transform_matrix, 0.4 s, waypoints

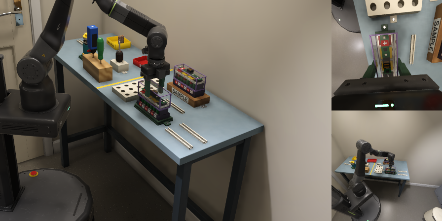R 560 -62 101, 0 0 -100, 78 63 0, 54. Base. Camera 628 -1509 849, -1 87 -50, 100 5 7
matrix: -0.632 0.775 -0.002 0.560 0.775 0.632 0.001 -0.062 0.002 -0.001 -1.000 0.101; gripper: 0.054
base: 0.000 0.000 0.000

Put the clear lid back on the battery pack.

matrix: -0.632 0.775 0.000 0.560 0.775 0.632 0.001 -0.062 0.000 0.001 -1.000 0.078; gripper: 0.046
